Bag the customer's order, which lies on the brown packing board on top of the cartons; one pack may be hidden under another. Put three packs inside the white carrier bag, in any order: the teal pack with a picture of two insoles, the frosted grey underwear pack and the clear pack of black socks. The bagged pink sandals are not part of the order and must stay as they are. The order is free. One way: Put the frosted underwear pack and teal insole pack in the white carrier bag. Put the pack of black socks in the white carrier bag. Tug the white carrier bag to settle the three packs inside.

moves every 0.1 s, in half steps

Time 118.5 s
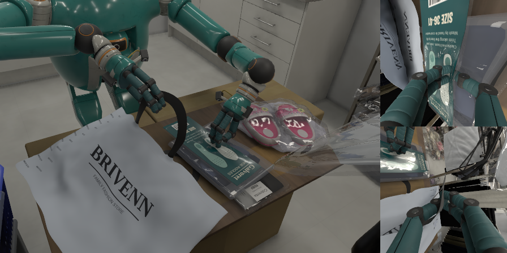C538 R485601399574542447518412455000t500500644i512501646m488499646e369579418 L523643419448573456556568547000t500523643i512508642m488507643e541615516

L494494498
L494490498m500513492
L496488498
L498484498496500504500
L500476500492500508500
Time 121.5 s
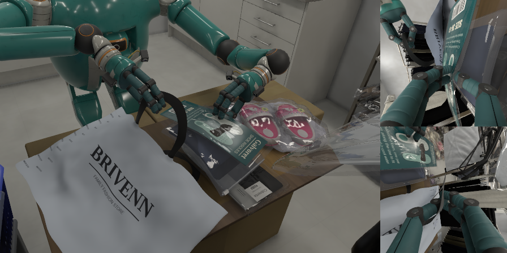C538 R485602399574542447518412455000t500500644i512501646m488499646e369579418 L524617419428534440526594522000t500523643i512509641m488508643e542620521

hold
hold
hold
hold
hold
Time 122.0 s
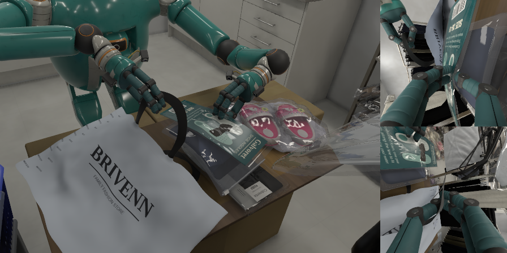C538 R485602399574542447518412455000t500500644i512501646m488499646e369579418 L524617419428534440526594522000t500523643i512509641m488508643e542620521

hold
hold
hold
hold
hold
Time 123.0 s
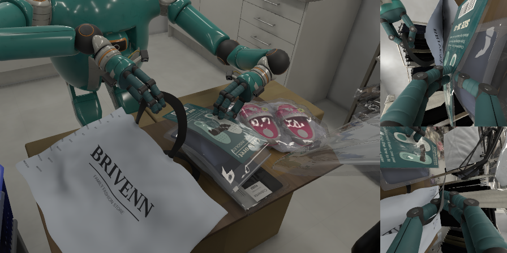C538 R485602399574542447518412455000t500500644i512501646m488499646e369579418 L524617419428534440526594522000t500523643i512510641m488507644e542620521

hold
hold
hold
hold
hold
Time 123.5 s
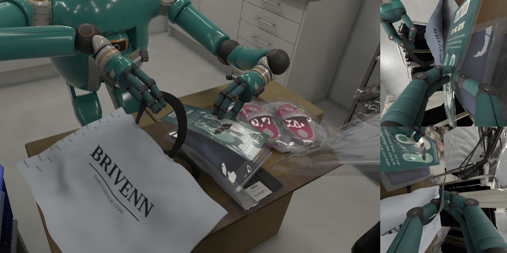C538 R485602399574542447518412455000t500500644i512501646m488499646e369579418 L524617419428534440526594522000t500523643i512509641m488507644e542620521

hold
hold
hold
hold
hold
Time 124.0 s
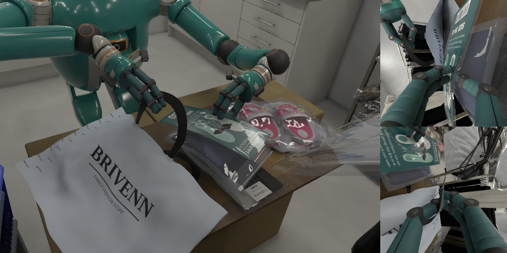C538 R485602399574542447518412455000t500500644i512501646m488499646e369579418 L524617419428534440526594522000t500523643i512509641m488507644e542620521

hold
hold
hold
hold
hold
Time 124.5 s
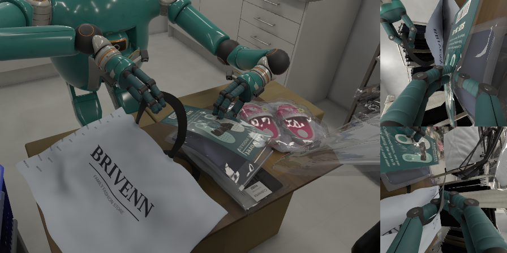C538 R485602399574542447518412455000t500500644i512501646m488499646e369579418 L524617419428534440526594522000t500523643i512509642m488507644e542620521

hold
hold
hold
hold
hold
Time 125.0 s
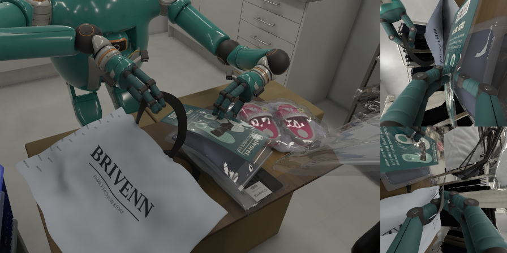C538 R485602399574542447518412455000t500500644i512501646m488499646e369579418 L524617419428534440526594522000t500523643i512509642m488507644e542620521

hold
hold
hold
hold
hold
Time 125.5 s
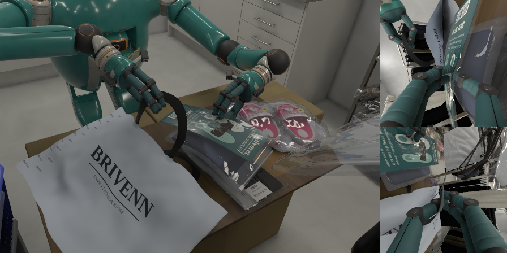C538 R485602399574542447518412455000t500500644i512501646m488499646e369579418 L524617419428534440526594522000t500523643i512509642m488507644e542620521

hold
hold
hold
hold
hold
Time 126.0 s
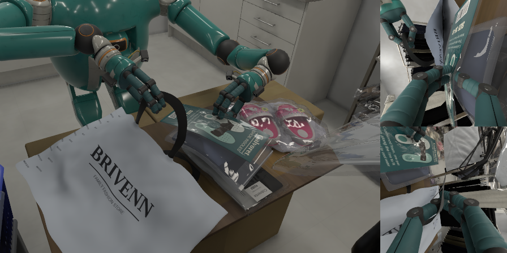C538 R485602399574542447518413455000t500500644i512501646m488499646e369579418 L524617419428534440526594522000t500523643i512509642m488507644e542620521

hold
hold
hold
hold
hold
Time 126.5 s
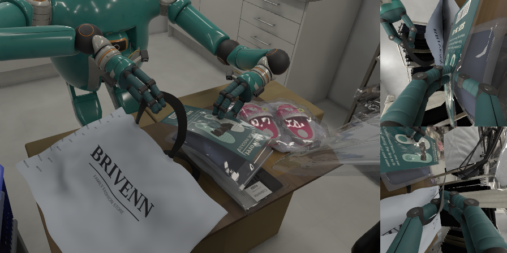C538 R485602399574542447518413455000t500500644i512501646m488499646e369579418 L524617419428534440526594522000t500523643i512509642m488507644e542620521

Lt500481493
hold
hold
hold
hold
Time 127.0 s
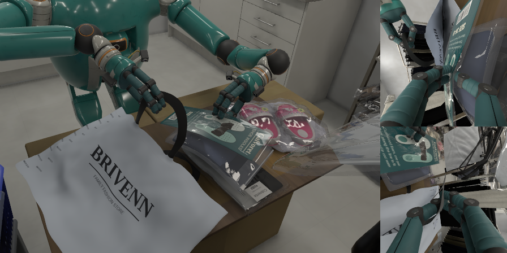C538 R485602399574542447518413455000t500500644i512501646m488499646e369579418 L524617419428534440526594522000t500522643i512508642m488506644e542620521

hold
hold
hold
hold
hold
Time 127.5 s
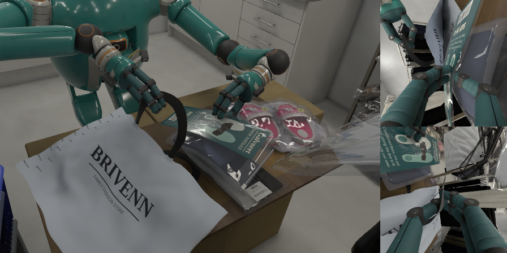C538 R485602399574542447518413455000t500500644i512501646m488499646e369579418 L524617419428534440526594522000t500522643i512508643m488506644e542620521

hold
hold
hold
Lt500480492i500514491m500515490
hold
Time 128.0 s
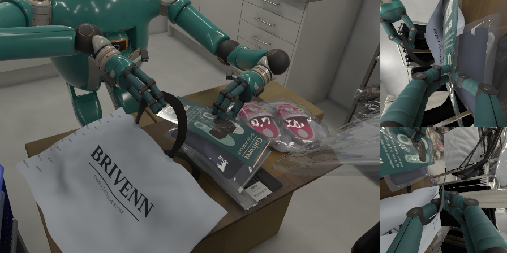C538 R485602399574542447518412455000t500500644i512501646m488499646e369579418 L524617419428534440526594522000t500522643i512506644m488506644e542620521

hold
hold
hold
hold
hold
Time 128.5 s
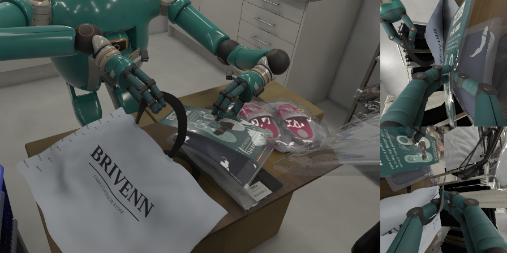C538 R485602399574542447518413455000t500500644i512501646m488499646e369579418 L524617419428534440526594522000t500521643i512507643m488505644e542620521

hold
hold
hold
hold
R492496494 L488498490500504500500
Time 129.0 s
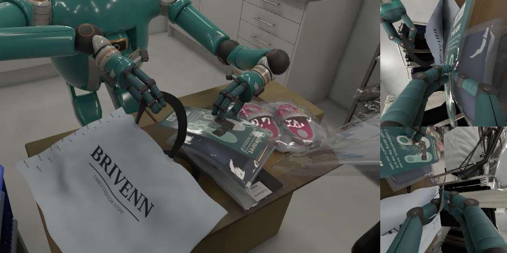C538 R485602399574542447518413455000t500500644i512501646m488499646e369579418 L524617419428534440526594522000t500521643i512507644m488505644e542620521

R484494486 L473496483498508500500
R477494483 L467494479498510500500
R477494483 L469494479500508500500
R480494485 L469496479500508502500
R482494485 L469496479498506502500
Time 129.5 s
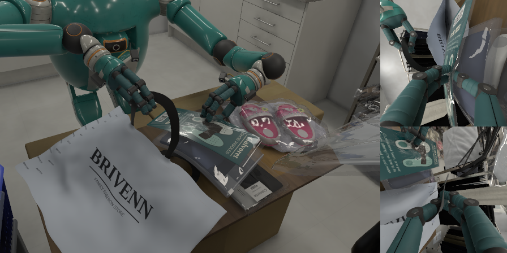C538 R480600395574542447518412455000t500500644i512501646m488499646e363577420 L515616413423533446527594519000t500521643i512507644m488505644e538617513

R479496483 L467498479498504500500
R480494485 L465498479500504498500
R480494485e480488507 L465500479
R480494485e480486507 L465502477e490496486
R479494483e480488509 L465504477e488496486
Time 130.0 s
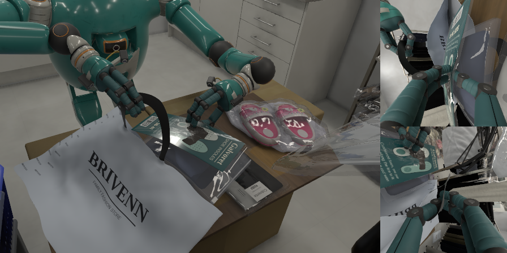C538 R474598390574542447518412455000t500500644i512501646m488499646e357575421 L505616407422533448528594519000t500522643i512506644m488505644e534616508

R479492483 L467500479
R479496483 L465504479
R480496485 L463502477500500498500
R480494485 L465502479
R482494487 L467500481
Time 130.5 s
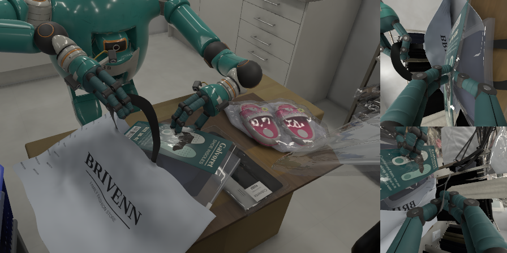C538 R469597386574542447518413455000t500500644i512501646m488499646e352572424 L496617402422534448528594519000t500522643i512507643m488505644e529615503

R488496490 L482500489
L494500496
L500500500
hold
hold
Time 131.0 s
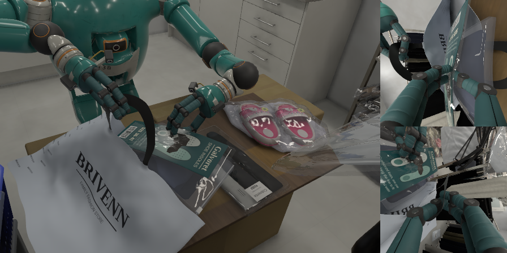C538 R467597385574542447518413455000t500500644i512501646m488499646e350572424 L494617401422534448528594519000t500522643i512507643m488505644e528615502

hold
hold
hold
hold
hold
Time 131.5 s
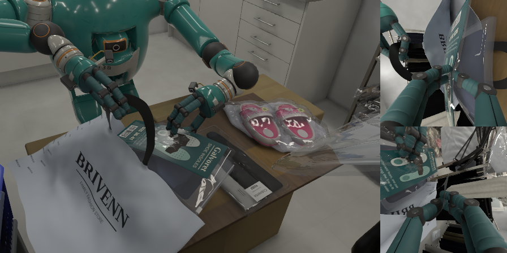C538 R468597385574542447518413455000t500500644i512501646m488499646e350572424 L494617401422534448528594519000t500522643i512507643m488505644e528615502

hold
hold
hold
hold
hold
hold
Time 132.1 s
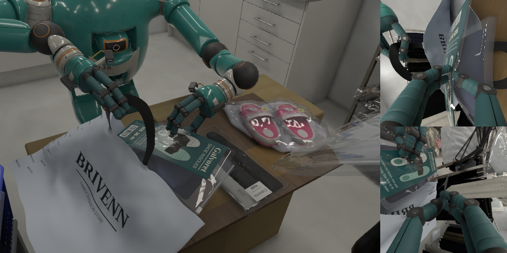C538 R468597385574542447518413455000t500500644i512501646m488499646e350572424 L494617401422534448528594519000t500521643i512507643m488505644e528615502

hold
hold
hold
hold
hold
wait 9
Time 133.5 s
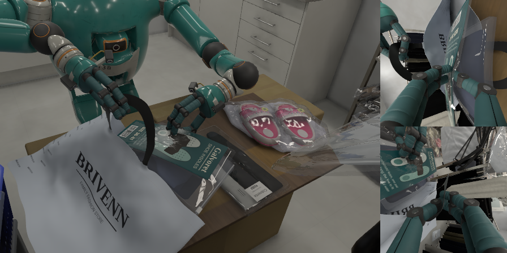C538 R468597385574542447518413455000t500500644i512501646m488499646e350572424 L494617401422534448528594519000t500521643i512507643m488505644e528615502

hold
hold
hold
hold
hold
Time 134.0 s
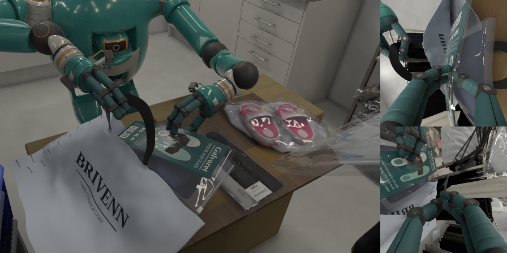C538 R468597385574542447518413455000t500500644i512501646m488499646e350572424 L494617401422534448528594519000t500521643i512507643m488505644e528615502

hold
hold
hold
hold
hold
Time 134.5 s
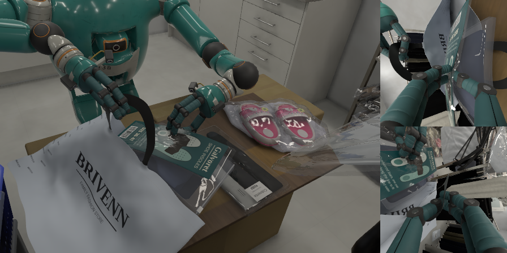C538 R468597385574542447518413455000t500500644i512501646m488499646e350572424 L494617401422534448528594519000t500521643i512507643m488505644e528615502

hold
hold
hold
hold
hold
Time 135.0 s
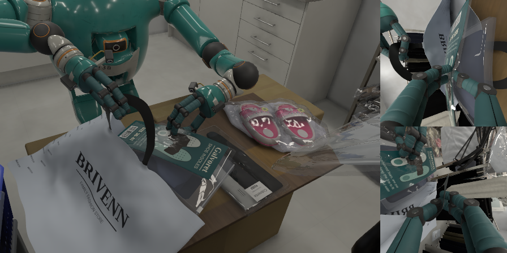C538 R468597385574542447518413455000t500500644i512501646m488499646e350572424 L494617401422534448528594519000t500521643i512507643m488505644e528615502

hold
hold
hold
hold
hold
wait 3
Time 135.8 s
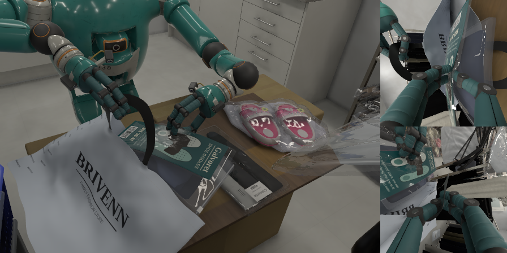C538 R468597385574542447518413455000t500500644i512501646m488499646e350572424 L494617401422534448528594519000t500521643i512507643m488506644e528615502

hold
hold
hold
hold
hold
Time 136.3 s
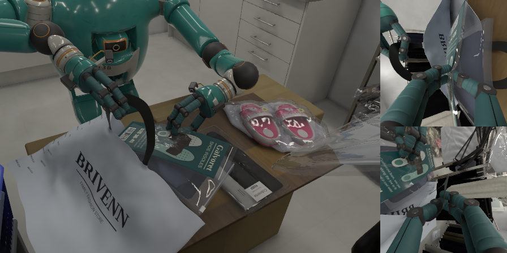C538 R468597385574542447518413455000t500500644i512501646m488499646e350572424 L494617401422534448528594519000t500521643i512506644m488506644e528615502

Lm500514491
hold
hold
hold
hold
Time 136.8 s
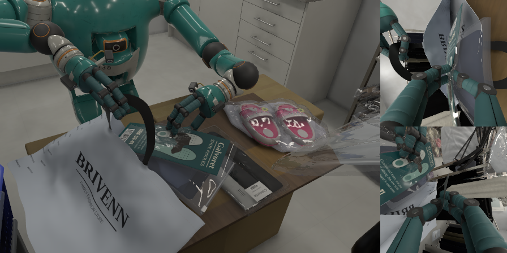C538 R468597385574542447518413455000t500500644i512501646m488499646e350572424 L494617401422534448528594519000t500521643i512506644m488506644e528615502

hold
hold
hold
hold
hold
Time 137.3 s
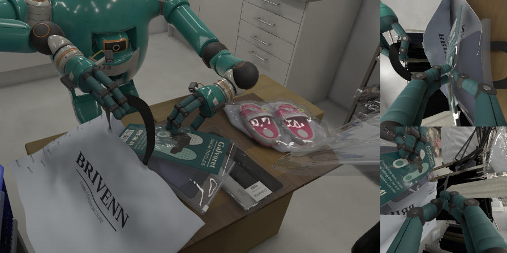C538 R468597385574542447518413455000t500500644i512501646m488499646e350572424 L494617401422534448528594519000t500521643i512505644m488506644e528615502

hold
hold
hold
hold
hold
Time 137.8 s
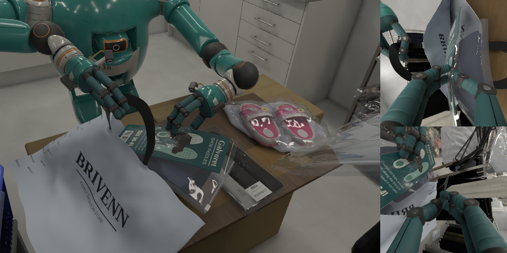C538 R468597385574542447518413455000t500500644i512501646m488499646e350572424 L494617401422534448528594519000t500521643i512505644m488506644e528615502

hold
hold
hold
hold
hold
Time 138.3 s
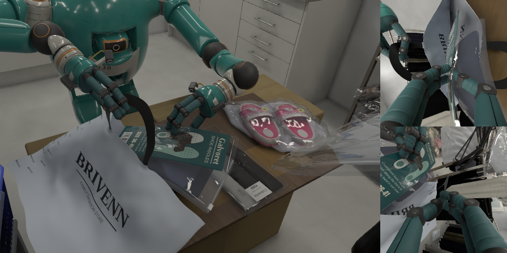C538 R468597385574542447518413455000t500500644i512501646m488499646e350572424 L494617401422534448528594519000t500521643i512505644m488506644e528615502

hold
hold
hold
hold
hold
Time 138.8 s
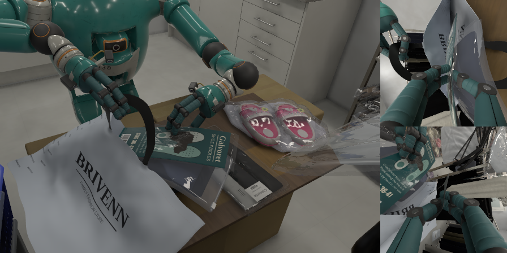C538 R468597385574542447518413455000t500500644i512501646m488499646e350572424 L494617401422534448528594519000t500521643i512505644m488506644e528615502

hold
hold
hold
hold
L492494506502498502500
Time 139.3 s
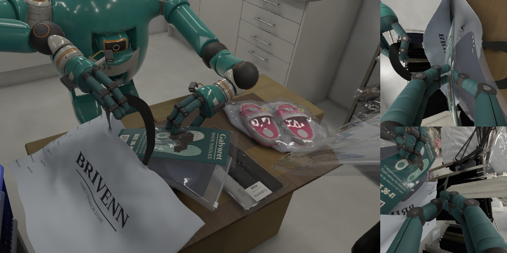C538 R468597385574542447518413455000t500500644i512501646m488499646e350572424 L494617401422534448528594519000t500521643i512505645m488506644e528615502

L484488510502498506500
L482486513502498508500
L482488511504496508500
L478494503504498506500
L474500497502498504500
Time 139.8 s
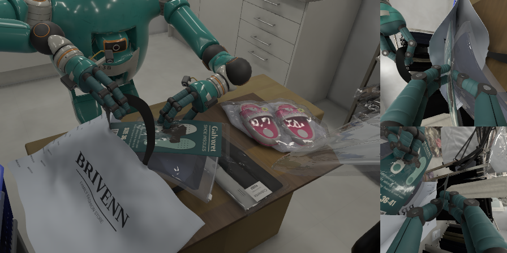C538 R468596385574542447518413455000t500500644i512501646m488499646e350572424 L489615403421531447522595523000t500521643i512505645m488506644e528619504

R504494504 L470504491
R508486508 L468508487502500502500
R512482508 L466510485502500502500
R512482508 L468510485
R512484508 L470510485502498500500
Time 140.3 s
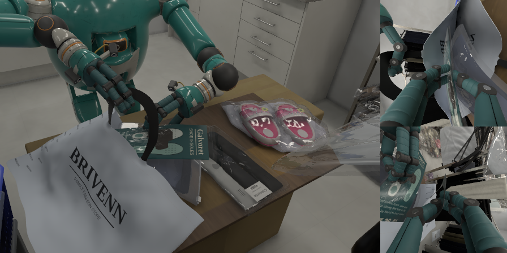C538 R470593387574542447518413455000t500500644i512501646m488499646e353571423 L480617399421531447520595525000t500521643i512505645m488507643e524620502

R512488510 L467512483
R514492512 L469514483
R516494514 L471516483
R516496514 L471516483500500498500
R516496514 L469514483
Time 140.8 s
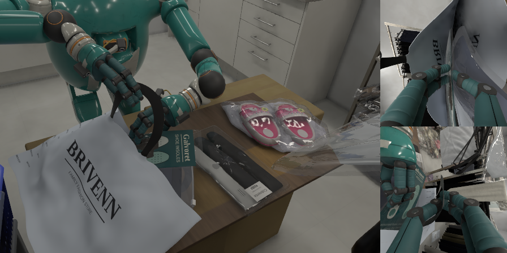C538 R474591390574542447518413455000t500500644i512501646m488499646e356571422 L472621395421532447521594526000t500521643i512504645m488507643e518620498

R516498514 L471514483
R516498514 L471516483502500498500
R516498514 L471516483
R516498514 L471516483
R516498514 L473516483500500498500
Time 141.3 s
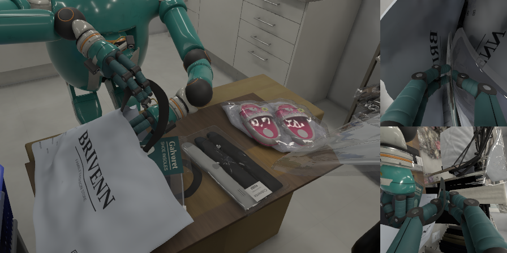C538 R479591393574542447518413455000t500500644i512501646m488499646e361572421 L464626390422533447522594527000t500521643i512505644m488506644e512619494

R516496514 L474514485
R510498508 L484508490
hold
hold
hold
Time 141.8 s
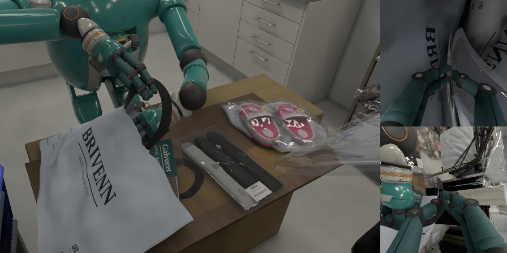C538 R481590395574542447518412455000t500500644i512501646m488499646e364572420 L461628388422534447522594527000t500520643i512505644m488506644e509618492

L500500500
hold
hold
hold
hold
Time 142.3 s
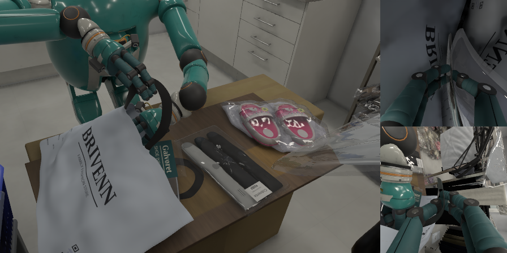C538 R481590395574542447518412455000t500500644i512501646m488499646e364572420 L461628388422534447522594527000t500520643i512505644m488506644e509618492

hold
hold
hold
hold
hold
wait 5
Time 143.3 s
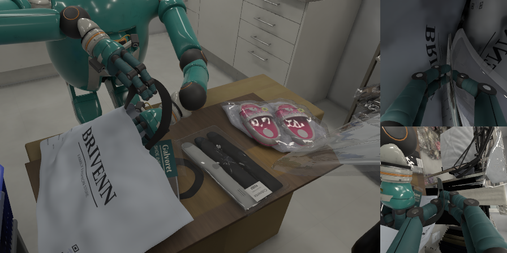C538 R481590395574542447518412455000t500500644i512501646m488499646e364572420 L461628388422534447522594527000t500520643i512505644m488506644e509618492

hold
hold
hold
hold
hold
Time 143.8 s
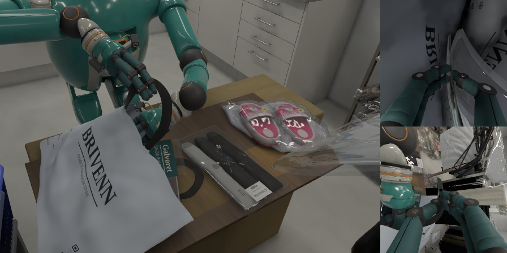C538 R481590395574542447518412455000t500500644i512501646m488499646e364572420 L461628388422534447522594527000t500521643i512506644m488506643e509618492

Lt500482493
hold
hold
hold
hold
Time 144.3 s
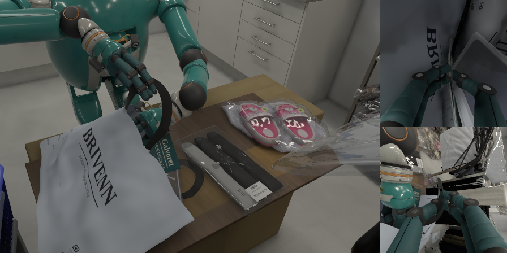C538 R481590395574542447518412455000t500500644i512501646m488499646e364572420 L461627388422534447522594527000t500521643i512506644m488507643e509618492

hold
hold
hold
hold
hold
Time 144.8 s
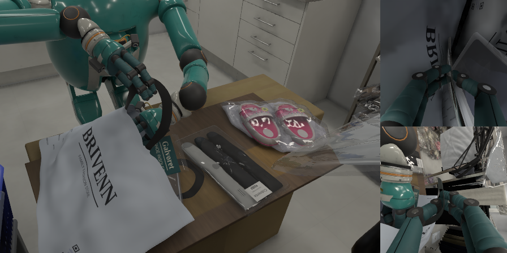C538 R481590395574542447518412455000t500500644i512501646m488499646e364572420 L461628388422534447522594527000t500521643i512506644m488507643e509618492

hold
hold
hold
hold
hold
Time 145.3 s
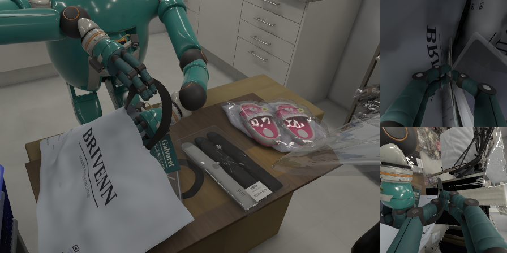C538 R481590395574542447518412455000t500500644i512501646m488499646e364572420 L461628388422534447522594527000t500521643i512506644m488507643e509618492

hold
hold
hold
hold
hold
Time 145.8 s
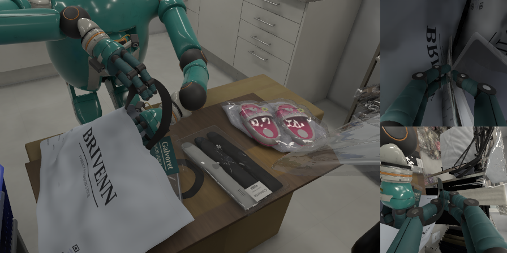C538 R481590395574542447518412455000t500500644i512501646m488499646e364572420 L461628388422534447522594527000t500521643i512506644m488507643e509618492

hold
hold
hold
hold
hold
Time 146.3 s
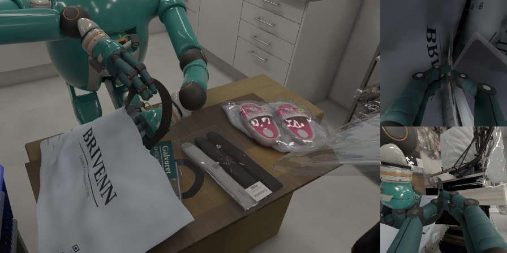C538 R481590395574542447518412455000t500500644i512501646m488499646e364572420 L461628388422534447522594527000t500521643i512506644m488506644e509618492

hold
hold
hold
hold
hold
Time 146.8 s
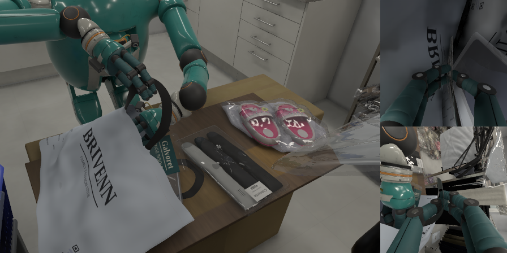C538 R481590395574542447518412455000t500500644i512501646m488499646e364572420 L461628388422534447522594527000t500521643i512506644m488507643e509618492

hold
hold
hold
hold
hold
